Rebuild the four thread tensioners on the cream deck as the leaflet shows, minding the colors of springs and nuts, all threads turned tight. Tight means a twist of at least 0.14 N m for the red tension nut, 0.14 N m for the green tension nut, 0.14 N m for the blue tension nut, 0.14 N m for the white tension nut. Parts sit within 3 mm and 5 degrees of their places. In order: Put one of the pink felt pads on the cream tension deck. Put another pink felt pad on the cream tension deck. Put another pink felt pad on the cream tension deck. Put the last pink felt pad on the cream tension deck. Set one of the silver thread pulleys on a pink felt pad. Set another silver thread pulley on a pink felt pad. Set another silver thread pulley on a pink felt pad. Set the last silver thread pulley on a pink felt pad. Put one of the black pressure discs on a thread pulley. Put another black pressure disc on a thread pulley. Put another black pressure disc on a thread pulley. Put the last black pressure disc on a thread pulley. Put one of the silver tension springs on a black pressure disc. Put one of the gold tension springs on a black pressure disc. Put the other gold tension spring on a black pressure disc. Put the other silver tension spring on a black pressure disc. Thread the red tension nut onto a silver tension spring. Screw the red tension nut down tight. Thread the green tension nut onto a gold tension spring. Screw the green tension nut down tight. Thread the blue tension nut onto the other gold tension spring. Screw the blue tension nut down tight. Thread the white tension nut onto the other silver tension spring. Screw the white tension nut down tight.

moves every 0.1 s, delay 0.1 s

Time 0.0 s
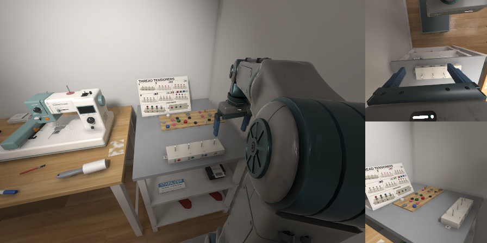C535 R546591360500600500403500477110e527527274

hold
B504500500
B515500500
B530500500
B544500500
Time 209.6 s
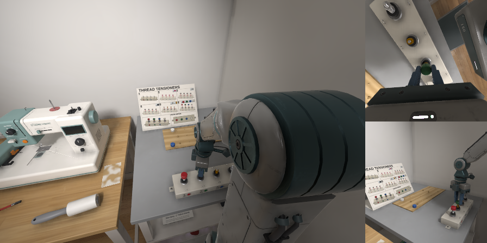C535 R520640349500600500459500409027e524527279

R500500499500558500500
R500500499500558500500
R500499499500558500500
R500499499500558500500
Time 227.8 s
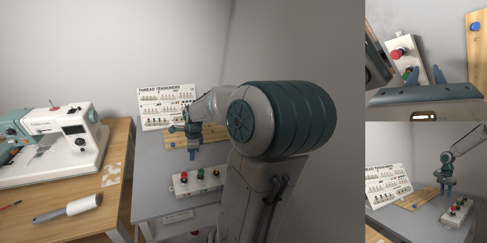C535 R509632368501600500490500599037e528529294

R480502535500453501500
R479506535500453500500
R479510534501453500500
R481513534501454501500e511523543
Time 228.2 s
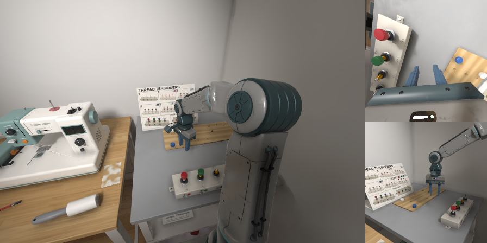C535 R500633384501600499425501566037e534537315

R481514533501454501500e511527543
R482515533500454500500
R481516533501453500500
R481517532501453500500
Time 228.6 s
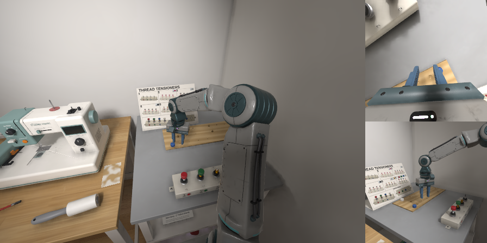C535 R492639398500600499400500505037e537549333

R483519530501455500500
R486522524501466500500e500530530
R490523518501478500500
R495515509500489500500
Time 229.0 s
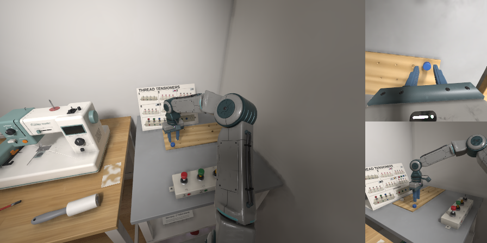C535 R486648409500600500412500452037e537561345

R498506503
hold
hold
hold
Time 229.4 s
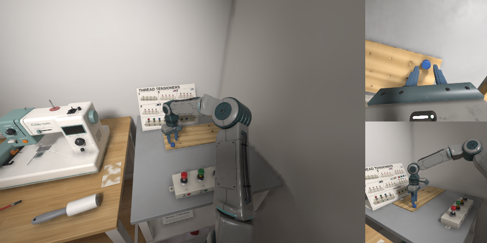C535 R485651411501600500416500446037e537563347

hold
hold
R500509500
R499518500
R499521500
